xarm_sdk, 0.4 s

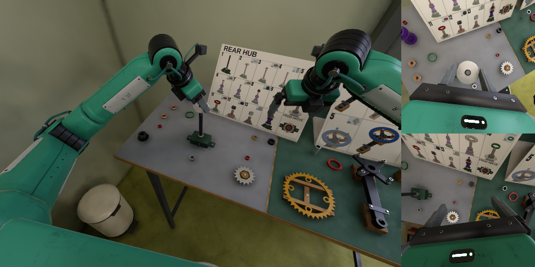R 581 -163 217, 33 5 -94, 17 -98 1, 110. L 600 112 194, 32 -36 -88, -74 -67 1, 55. Base. Camera 134 16 559, 67 14 -73, 20 -98 0
right.set_servo_cartesian([580.7, -163.4, 216.8, 179.6, -19.3, 10.2])
right.set_gripper_position(850)
left.set_servo_cartesian([600.5, 111.8, 193.7, 179.7, -28.4, -47.7])
left.set_gripper_position(424)
base.move(0.0, 0.0, 0.0)

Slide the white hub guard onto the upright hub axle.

left.set_servo_cartesian([600.4, 112.2, 141.9, 179.7, -28.3, -47.7])
left.set_gripper_position(347)
base.move(0.0, 0.1, 0.0)
